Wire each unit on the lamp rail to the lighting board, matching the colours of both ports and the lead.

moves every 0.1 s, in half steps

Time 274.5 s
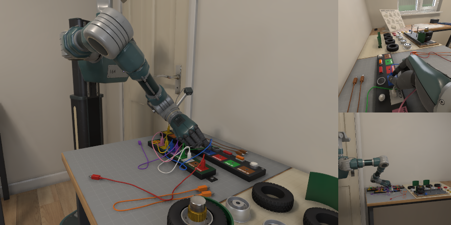C512 R529562416567574493508484402000t521542624i515559627m506545563r490543556l478541551e458479396

hold
hold
Rt498521490i506470486m500500502r500499502l500500501
Rt495504497i502487494m500499507r500500504l501498505
Rt494492500i500500498m500500507r500498507
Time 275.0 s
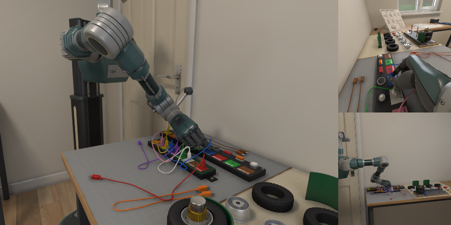C512 R529562416567574493508484402000t520541624i515559627m506544565r490542558l478541553e458479396

Rt495491501i500502499m500499508r500499505l501498506
Rt495492501i500502499
Rt497494501m500499503r500500502l500500502
R502494503m500500502r500500502l500500501
R506488501t499497501
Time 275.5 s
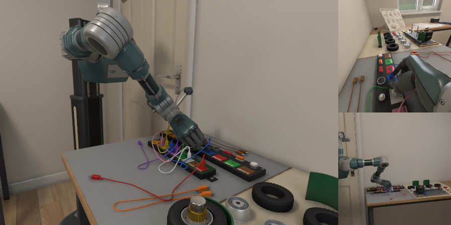C512 R529561417567574494508484402005t514532624i516561625m506543574r490541564l479539559e458478396

R506482501i500500501r500499501l500500501
R506480501r500499501
R506484501t501500500
R503490500t502502500
R501494502t502503499
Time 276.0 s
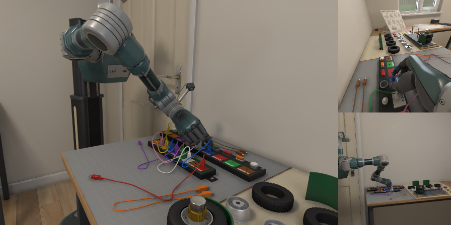C512 R531558416567574494508484402007t514530625i516561626m506543575r490540566l478539560e458476396

hold
hold
hold
Rt500502500i500496500
Rt500504500i501494500
Ri501493499
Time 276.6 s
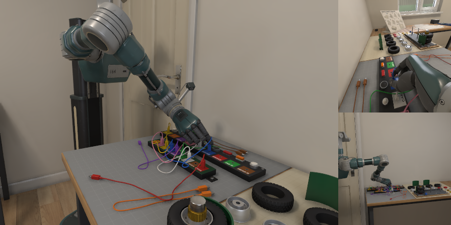C512 R531557416567574494508484402000t515536624i516557626m506543575r490540566l478539560e458476396

Rt500504500i501493499
Rt500504500
Rt500504500i500499500
R500500503498500501500t500503499i500497499m500500499
Rt500507497i501491497m500500497r500500498l501501498
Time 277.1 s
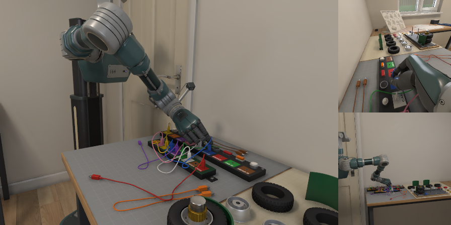C512 R531557416567574493508484402000t515538624i516553626m506543574r490540566l479539560e458476396

Rt500507497r500500497
R498502501m500500497r500500497l501500497
R497506500m500500497r500500497l500500497
R496510501t500508498i501492497m500500497r500500497
R497516502i501491497m500500497r500500497l500500498
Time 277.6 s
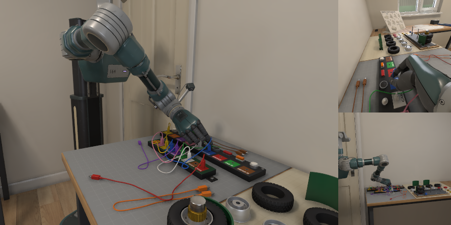C512 R531558416567574493508483402000t516539624i517552625m507544569r490540561l479540555e458476396

R497518502t500509497i502490496m500500497r500500497l501501498
R497520502m500500497l501501498
R496520501501500502500m500500497r500501498l500501498
Rm500500497l500500498
hold
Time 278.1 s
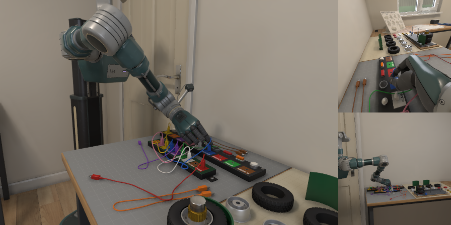C512 R531558416568573493508483402000t518540624i517551625m507544564r490541557l479540552e458477396

Rm500501498r499501499l500501499
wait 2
Rr500501499
R495520503
R494522502
R492526503
R492532503
R493534505
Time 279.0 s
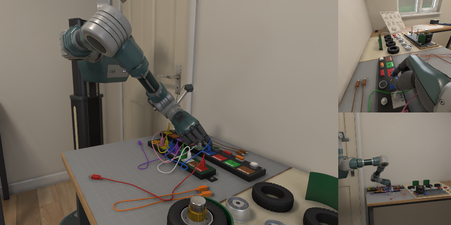C512 R530559416569572493507483402000t519541623i518552625m507545563r490542556l478542551e458478396

hold
R496532505
hold
hold
R496534505
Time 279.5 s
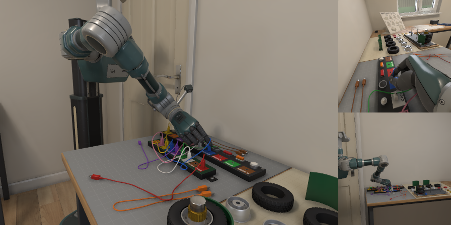C512 R530559416569572492507483402000t519541623i518552625m507545563r490542556l478542551e458478396

R495536506500500507500
R493538505
R493540505
hold
hold
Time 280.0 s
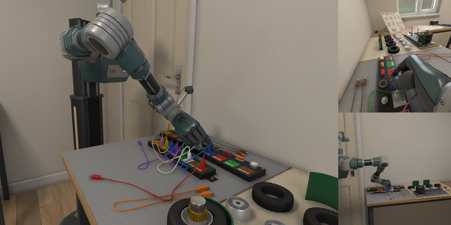C512 R531560416569572492507482402000t519541623i518553626m507545563r490542556l478542551e459479396

R491534504
hold
hold
R495512503
R498494501
R500492500
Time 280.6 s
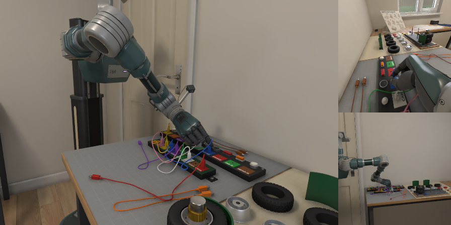C512 R531559416567574493508483402000t518540623i517551625m507545563r490542556l478542551e458478396

hold
hold
hold
R498498504i501491497
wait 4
Rt500506498i501494497m500500502r500500501l500500501
